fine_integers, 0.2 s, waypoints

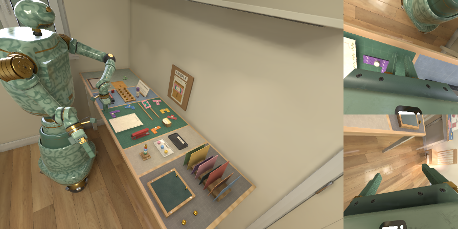R 437 -502 144, 56 -49 -67, 31 -63 72, 110. L 369 13 15, -1 -1 -100, -57 82 0, 21. Base. Camera 671 -995 777, 17 79 -59, 98 -9 15
43679,-50185,14432,22754,6743,5573,11000,36904,1278,1544,9308,-29920,42,2100,0,0,0

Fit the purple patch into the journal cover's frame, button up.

43687,-50186,14426,22754,6744,5573,11000,36849,1309,2701,9324,-29928,59,2100,-12,3,0
